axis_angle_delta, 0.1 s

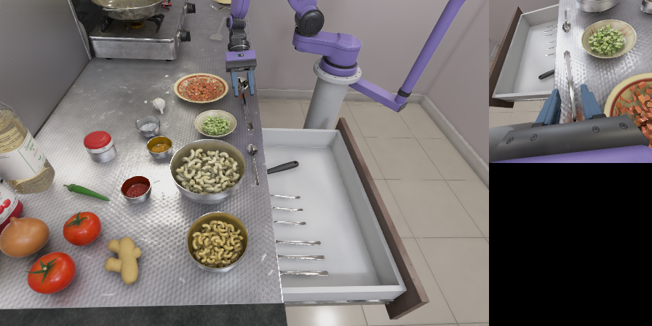R 340 -105 191, 32 63 -70, 85 -52 -7, 39. Camera 847 453 669, -47 -49 -73, -76 64 6

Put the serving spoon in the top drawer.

position: 0.0 0.2 -0.9
